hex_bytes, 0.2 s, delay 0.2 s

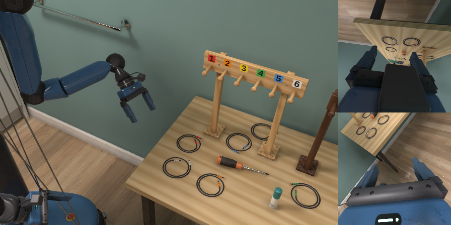R -297 889 544, 75 60 29, 26 14 -96, 94. L -102 892 992, 46 77 -44, 66 4 75, 94. Base. Camera 1838, 0 67 75, 100 0 0

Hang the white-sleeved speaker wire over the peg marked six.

7FF80280580080080000080080080080080080000096E8D9800
